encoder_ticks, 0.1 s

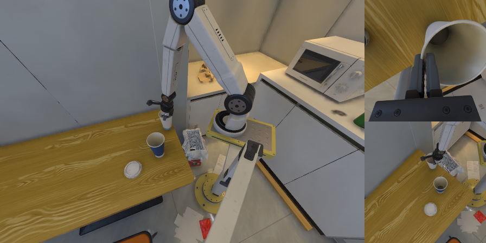R joints 3 37 132 2 -4 -27, 461 -20 879, 25 -2 -97, 35 -93 10, 3. Camera 143 409 1444, 28 -60 -75, -91 -42 0
2085,2473,3552,2073,2004,1745,3

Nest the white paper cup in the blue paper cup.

2057,2364,3590,2033,2076,1783,0
